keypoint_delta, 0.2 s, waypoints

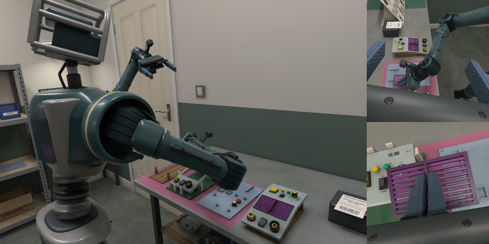R 106 429 987, 51 70 50, 70 0 -71, 4. L -90 7 1016, 58 43 -70, -81 19 -55, 110. Base. Camera 547, -2 22 97, 100 7 0

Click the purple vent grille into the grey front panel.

R443505509509493502503493509 L500500500 B500500500
